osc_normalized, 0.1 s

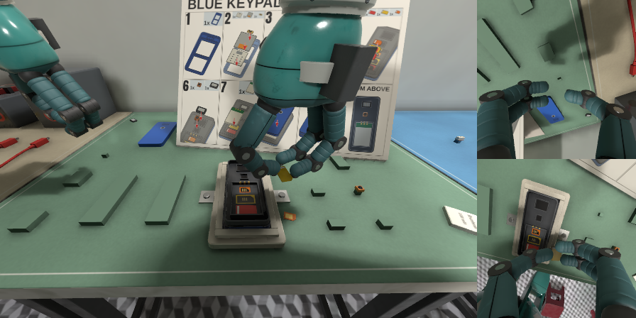R 364 23 58, 6 5 -100, 60 -80 -1, 6, tips 0 -13 130, 12 6 129, -12 12 131. L 361 347 76, 18 7 -98, 14 99 9, 21, tips 0 20 129, 12 -18 131, -12 -18 130. Base. Head 17 34. Camera 192 25 188, 79 24 -56, 29 -96 0

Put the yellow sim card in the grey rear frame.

[-0.020, 0.032, -0.004, -0.016, -0.004, 0.260, 1.00, 0.000, 0.000, 0.000, 0.000, 0.000, 0.000, 0.000, 0.000, 0.000, 0.000, 0.000, 0.000, 0.000, 0.000, 0.000, 0.66, 0.000, 0.000, 0.000, 0.000, 0.000, 0.000, 0.000, 0.000, 0.000, 0.000, 0.000, 0.000, 0.000, 0.000]
